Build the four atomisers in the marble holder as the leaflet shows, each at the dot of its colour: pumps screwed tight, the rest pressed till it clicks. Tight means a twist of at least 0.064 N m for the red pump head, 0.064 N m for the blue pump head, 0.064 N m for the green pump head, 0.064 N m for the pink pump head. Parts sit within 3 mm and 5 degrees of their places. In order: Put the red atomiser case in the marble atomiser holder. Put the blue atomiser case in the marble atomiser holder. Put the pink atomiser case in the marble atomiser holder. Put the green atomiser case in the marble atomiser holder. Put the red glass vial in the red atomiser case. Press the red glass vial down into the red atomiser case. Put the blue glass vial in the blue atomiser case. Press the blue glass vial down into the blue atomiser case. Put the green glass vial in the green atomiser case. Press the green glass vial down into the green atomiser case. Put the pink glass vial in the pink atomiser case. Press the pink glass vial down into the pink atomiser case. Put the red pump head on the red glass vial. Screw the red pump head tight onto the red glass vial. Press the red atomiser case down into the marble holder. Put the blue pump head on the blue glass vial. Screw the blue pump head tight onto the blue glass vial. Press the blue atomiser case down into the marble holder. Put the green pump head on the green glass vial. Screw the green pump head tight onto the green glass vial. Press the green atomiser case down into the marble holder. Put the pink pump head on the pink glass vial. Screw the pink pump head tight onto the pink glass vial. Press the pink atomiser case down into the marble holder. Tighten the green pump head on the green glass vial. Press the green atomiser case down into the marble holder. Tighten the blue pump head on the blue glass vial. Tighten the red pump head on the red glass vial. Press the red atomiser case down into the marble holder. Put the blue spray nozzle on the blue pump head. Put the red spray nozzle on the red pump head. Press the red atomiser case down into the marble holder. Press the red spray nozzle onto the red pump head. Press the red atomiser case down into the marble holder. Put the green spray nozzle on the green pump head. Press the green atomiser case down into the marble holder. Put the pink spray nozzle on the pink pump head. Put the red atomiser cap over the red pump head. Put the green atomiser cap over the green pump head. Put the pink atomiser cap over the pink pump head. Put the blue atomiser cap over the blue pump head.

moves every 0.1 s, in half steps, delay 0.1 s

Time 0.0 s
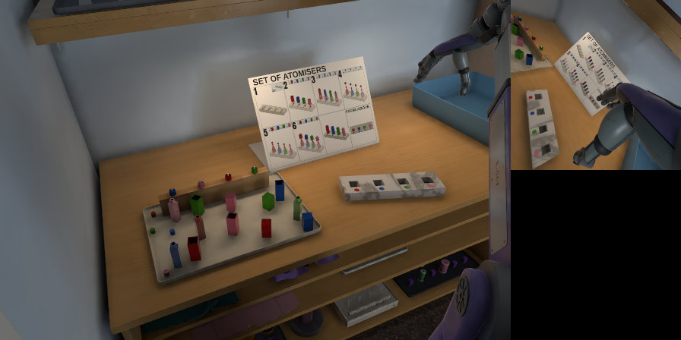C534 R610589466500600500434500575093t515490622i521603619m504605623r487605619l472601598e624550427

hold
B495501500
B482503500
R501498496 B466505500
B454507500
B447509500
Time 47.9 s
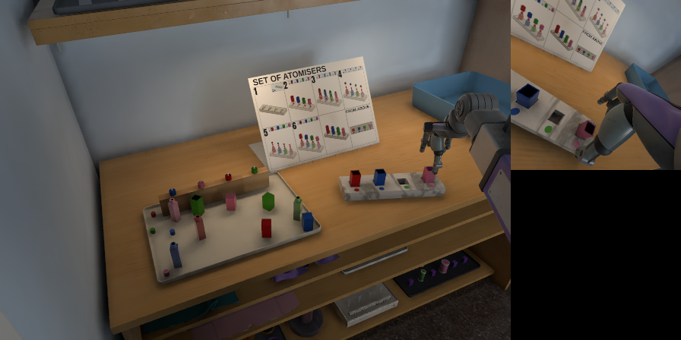C534 R610638459497600499505501600053t515498622i515596621m506536587r491532578l482532570e613593407

R387470486503508505500t500511500i500489502
R383480486503508505500t500510500i500489501
R381488486500508506500t500508500i500491501
R381492486500508506500t500506500i500491500
R381494486500508506500t500504500i500490500
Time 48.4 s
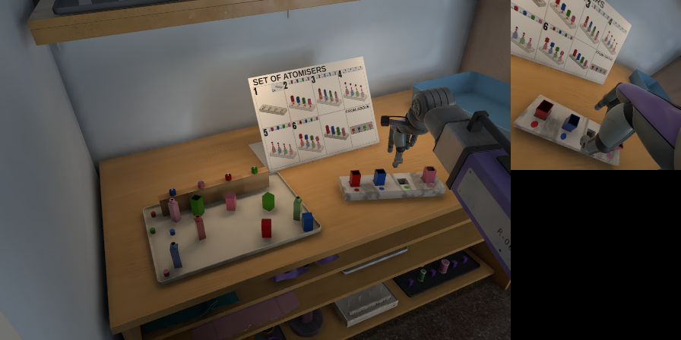C534 R583633455494600501512500599031t515513622i515581623m506536587r491532578l482532570e592588403

R381496486503508505500t500505500i500491500
R381498486503508505500t500506500i500497500
R384500485502508507500t500508500i500498500
R383500486500508506500t500502499i500493499m500500499
R381500486500508506500t500496500i500499500m501500500
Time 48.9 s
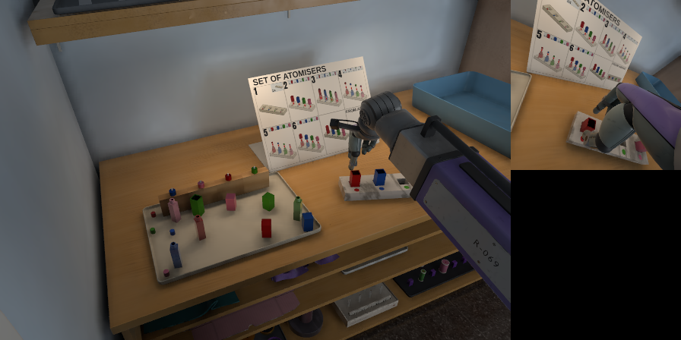C534 R554632452490599503519499598018t515522622i516572623m506536587r491532578l482532570e568588399

R383500486500508506500t500498500m500500501
R384498485502508507500t500503500i499503500m500500501
R384498485503508505500t500508499i500495499m500500499
R381498486501508504500t501515497i501486498m500498496r500499496l501499497
R383500486500508506500t500502500i500502500m500500499r500499500l500500501
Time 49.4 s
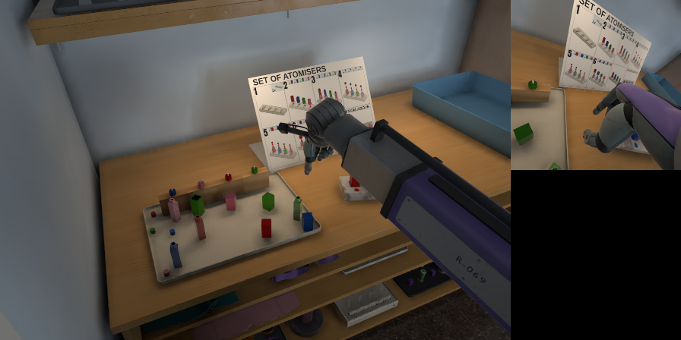C534 R525633448486599505527499596013t515524622i515568623m506536587r491532578l482532570e544588397

R383498486500508506500m500500501r500500501
R383498486502508507500i499509501r500500501
R383498486502508507500
R384500485502508507500
R384498485501508504500t500499500
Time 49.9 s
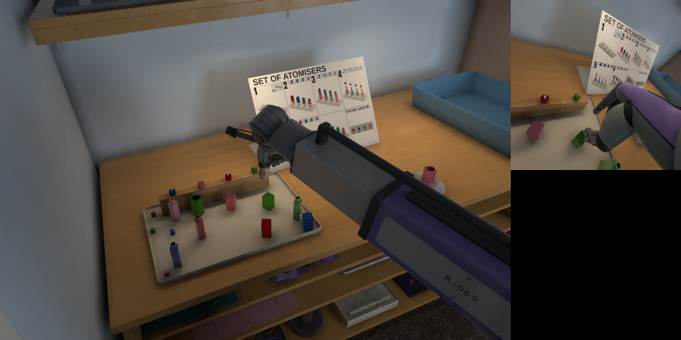C534 R499633445483598507533499594014t515525622i515571623m506536587r491531578l481532570e518588395

R383498486501508504500
R383500486500508506500
R383504486502508507500
R387512486502508507500
R391520487503508505500
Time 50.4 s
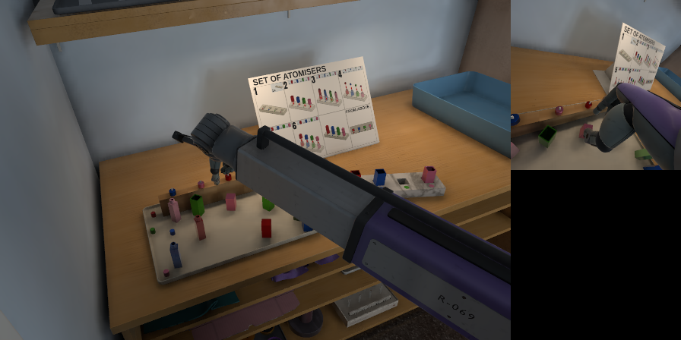C534 R468633441479597509540500592015t515524622i515571623m506536587r491531578l481532570e492589393

R414528489501506504500
R446534492501504504500
R476528495
R494516498
hold
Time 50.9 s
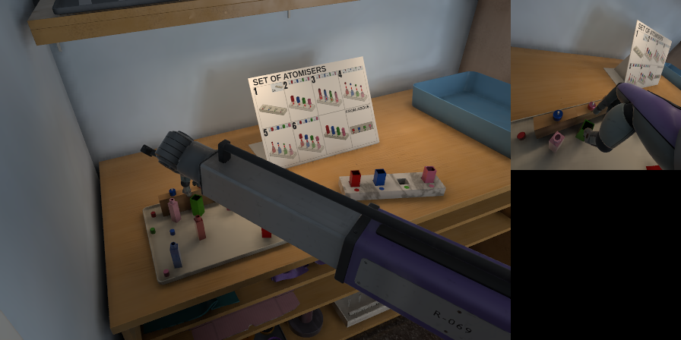C534 R452640439477597511544500590015t515524622i515571623m506536587r491531578l481532570e475595392

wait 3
R504496499
R506496500
hold
R504496499
hold
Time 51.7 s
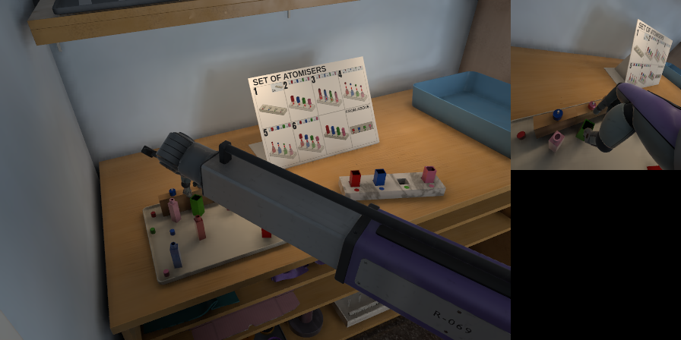C534 R452641439477597511544500590015t515524622i515571623m506536587r491531578l481532570e475595392

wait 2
R502514499500502500500
R502528499
R502536499
R504532499
R504528499
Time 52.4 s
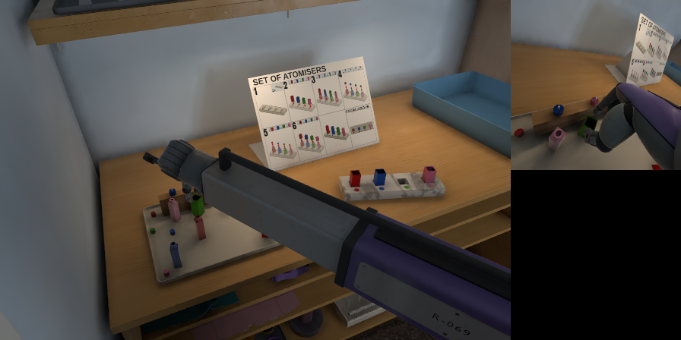C534 R452645439477597511545500590015t515524622i515571623m506536587r491531578l481532570e475599392

R504520499
R502508499
R502502499
hold
hold
hold
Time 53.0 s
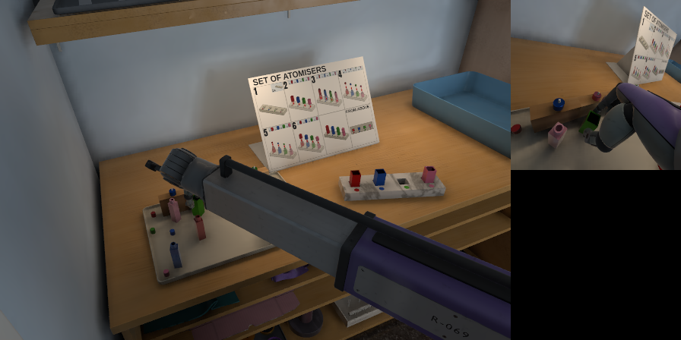C534 R452650439477597511545500590015t515524622i515571623m506536587r491531578l481532570e475603391

Rt500503500i500496500
Rt500505500i500494500
hold
Rt500504500i501495499
Rt500504500i501495499
Rt500501500i500499500
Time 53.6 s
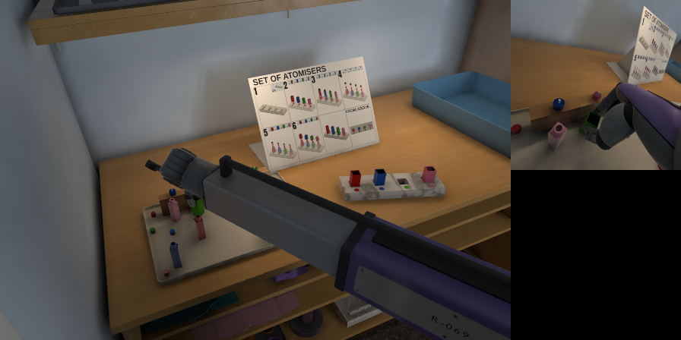C534 R452650439477597511545500590007t515528622i515565623m506536587r491531578l481532570e475603391

Rt501506498i501495499m500499498r500500498l501500499
Rt501509497i501491499m500498496r500499496l502499496
Rm500498496
Rm500498496r500499496l502500496
Rm500498496r500499496l502500496
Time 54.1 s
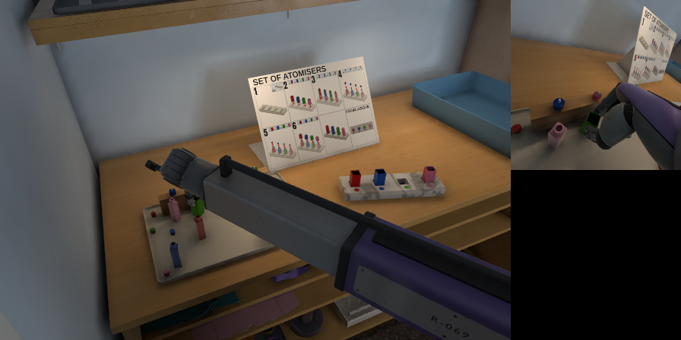C534 R452650439477597511545500590005t515530622i516564622m507534583r491530575l483531567e475603391

Rm500498496r500499496l501499496
Rm500499496r500499496l501499496
R504494499m500499496r500499496l500499496
R509486492m500499496r500499496
R515480484m500499496r500499496l500500498
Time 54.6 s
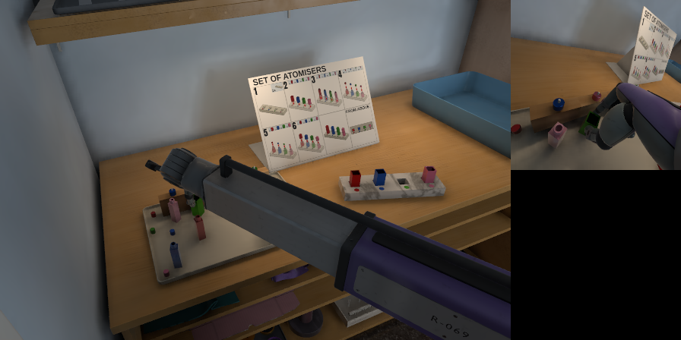C534 R452650439477597511545500590004t515529622i516564622m507532578r492529571l484530561e475603391

R518488480m500500496r500499496l501501498
R515502486
R510508493m500500497r500500497l500501499
hold
R502498499m500501497r500501497
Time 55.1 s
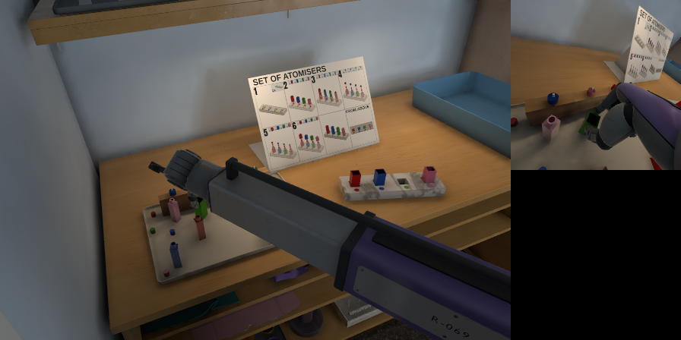C534 R455649435477597511545500590004t515529622i516564622m507532572r492528566l483531557e478602388

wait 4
R504498499
R504500499
R502502499
R502504501
R502504501
hold
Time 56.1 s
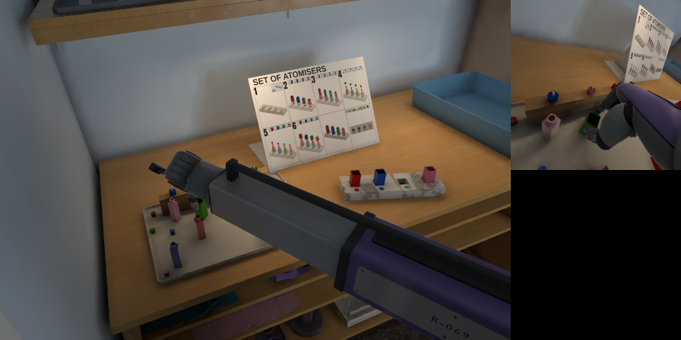C534 R455650435477597511545500590004t515529622i516564622m507533570r492529565l483531557e478603388

R502502499
R502498499
hold
hold
R502498501
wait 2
Rt500504499i500497500
Rt500501500i500501500r499500500
Rt500499500r499500500
Rr501500500
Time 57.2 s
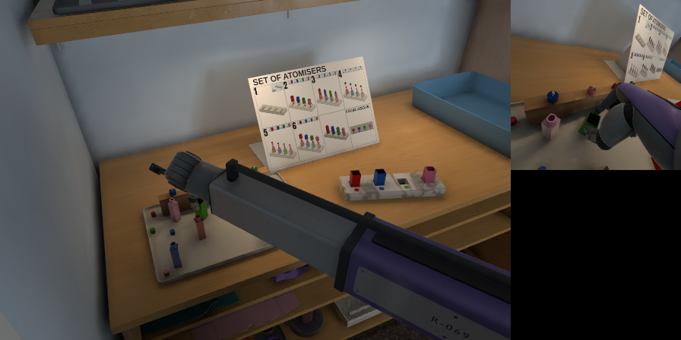C534 R455650435477597511545500590005t515529622i515565623m507533570r492529565l483531557e478603388

Rt500499500i500501500r501500500
Rt500499500
Rt500496500i499504501
hold
Ri500504500m500500504r499500503l500500503
Rt500501500m500501506r499501506l500500504
R502490499t500501500i500501500m500502511l500500509
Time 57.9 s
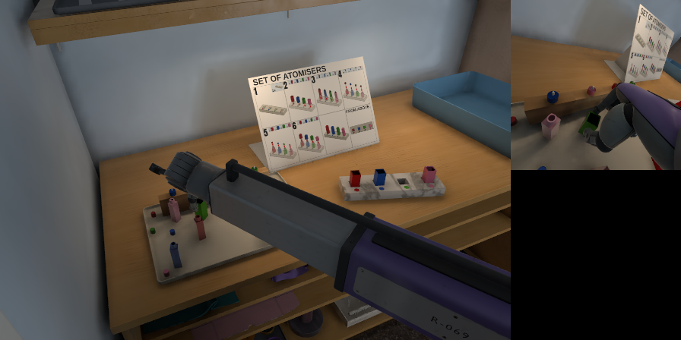C534 R455650435477597511545500590012t515524622i515569623m507533571r492529566l483531558e478604388

R502476499m500501506l500500505
R502464499m500500507r500501503l499501507
R502460501m499502507r500501503l500501506
R502470501m500501505r500501503l500501506
Rm500501503r500501503
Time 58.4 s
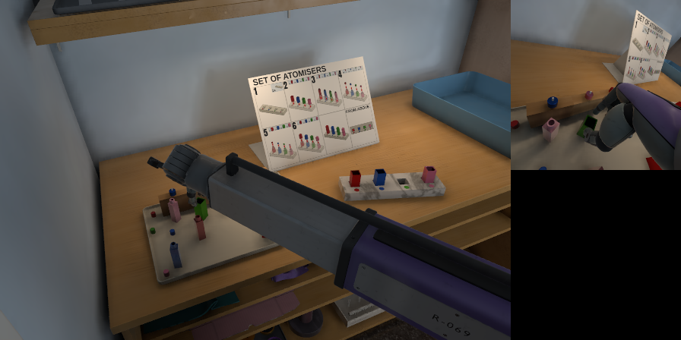C534 R455645435477597511545500590012t515525622i515570623m507534583r492530574l482531567e478599388

Rm500501502r499501502l500501502
hold
hold
Rt500499500i500502500m500501501
Rt500492502i501510500m499506511
Rt500480502i503521499m498520526
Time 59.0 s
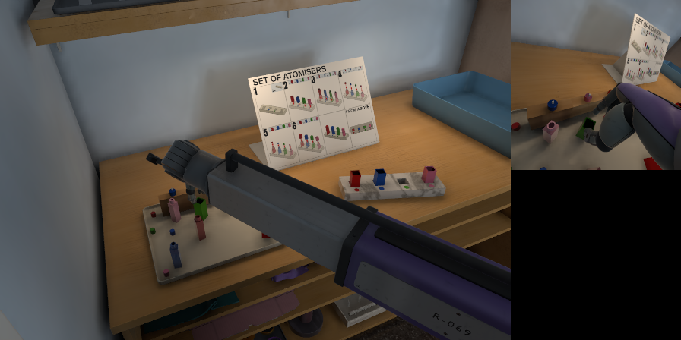C534 R455643435477597511545500590014t515525622i515571623m506536587r491532578l481532570e478598388

Rt500473501i506526497m498549534
Rt500474499i505524496m500555525
Rt500482498i506514497m502546511
Rm502527501
hold
